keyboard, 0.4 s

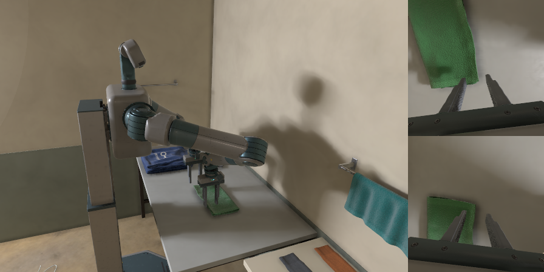R 52 824 1174, 2 100 1, -94 2 -35, 51. L -38 824 1407, 2 100 1, -94 2 -35, 51. Base. Camera 900, 1 36 93, 100 -2 0

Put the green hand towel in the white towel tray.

R> d4 f38 w15 i3 l6 L> d8 f38 s9 i2 l6
